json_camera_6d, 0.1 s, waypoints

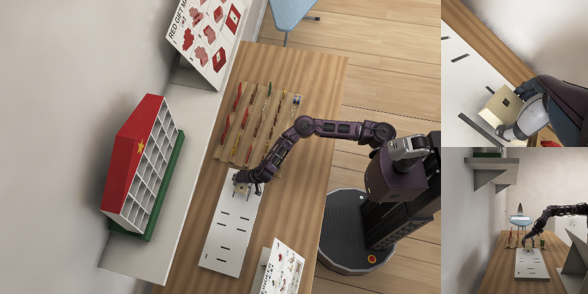R 105 178 1815, 9 42 90, -96 -22 19, 54, tips 16 8 104, 18 78 107, 4 71 106, -11 83 102, -24 83 89. Base. Camera 1794, -8 -42 -90
{"arm": {"position": [0.105, 0.178, 1.815], "rotation": [-0.275, 0.883, -0.382, -0.958, -0.215, 0.191], "gripper": 0.054, "thumb": [0.016, 0.008, 0.104], "index": [0.018, 0.078, 0.107], "middle": [0.004, 0.071, 0.106], "ring": [-0.011, 0.083, 0.102], "little": [-0.024, 0.083, 0.089]}, "base": [0.000, 0.000, 0.000]}

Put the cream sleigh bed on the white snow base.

{"arm": {"position": [0.105, 0.177, 1.815], "rotation": [-0.275, 0.883, -0.381, -0.958, -0.215, 0.191], "gripper": 0.040, "thumb": [0.015, 0.019, 0.104], "index": [0.018, 0.078, 0.107], "middle": [0.004, 0.060, 0.104], "ring": [-0.011, 0.083, 0.103], "little": [-0.024, 0.083, 0.089]}, "base": [0.000, 0.000, 0.000]}
